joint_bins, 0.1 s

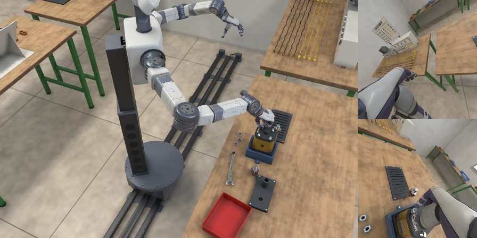R joints 85 78 -95 96 77 -45 17, 567 -449 180, -1 -1 -100, 99 11 -1, 4, tips 15 34 124, 16 60 125, 7 45 63, -10 41 57, -22 41 51. L joints 68 45 -52 108 51 -92 49, 591 205 297, 0 0 -100, -100 0 0, 96, tips 15 12 123, 21 -106 124, 4 -106 125, -13 -107 122, -28 -104 102. Torso joints 820. Base. Camera 9 -1438 1372, 9 68 -73, 99 -17 -3

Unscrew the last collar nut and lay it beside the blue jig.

124 125 133 116 159 122 77 0 128 128 128 128 128 128 128 128 128 128 128 128 128 128 128 128 128 128 128 128 128 128 255 128 128 128 128 128 128 128 128 128 128 128 128 128 128 128 128 128 128 128
